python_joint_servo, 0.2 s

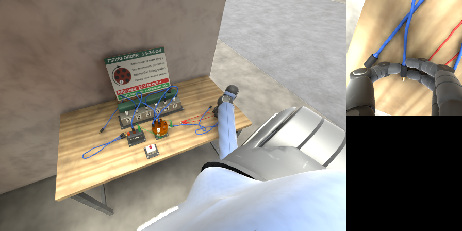R joints 4 16 44 92 29 -108 -87, 463 -789 1, 0 2 -100, 97 23 1, 10, tips 0 -18 157, 15 12 159, -15 17 159. Torso joints 938. Base. Head -38 50. Camera 113 -55 899, 51 -40 -77, -62 -78 0
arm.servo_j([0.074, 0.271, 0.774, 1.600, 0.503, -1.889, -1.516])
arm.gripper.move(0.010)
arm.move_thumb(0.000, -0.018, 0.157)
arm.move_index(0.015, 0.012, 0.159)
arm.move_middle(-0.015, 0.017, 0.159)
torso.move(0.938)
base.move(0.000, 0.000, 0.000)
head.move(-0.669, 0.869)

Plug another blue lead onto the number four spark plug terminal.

arm.servo_j([0.073, 0.270, 0.774, 1.598, 0.502, -1.886, -1.515])
arm.gripper.move(0.000)
arm.move_thumb(0.000, -0.010, 0.154)
arm.move_index(0.015, 0.006, 0.156)
arm.move_middle(-0.015, 0.011, 0.157)
